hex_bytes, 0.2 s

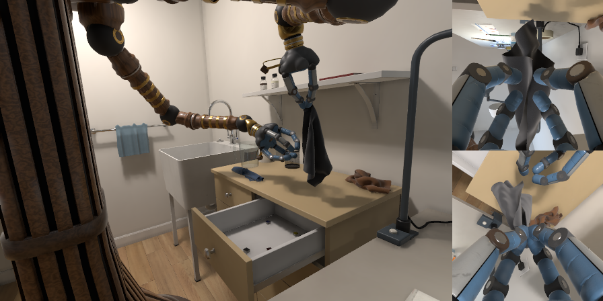R 273 -2 802, 22 97 13, 88 -25 41, 0, tips 0 -8 181, 10 1 181, 0 12 181, -13 -2 180. L 241 181 861, 56 38 -74, 40 66 64, 29, tips 0 25 178, 24 0 177, 0 -24 177, -25 0 177. Base. Camera 494, -1 18 98, 100 7 0

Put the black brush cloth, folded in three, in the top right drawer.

800800800800800800FFF8008008008008008008008008008008008007E28048E683783F811D36800800800800800800800800800800800800800800800
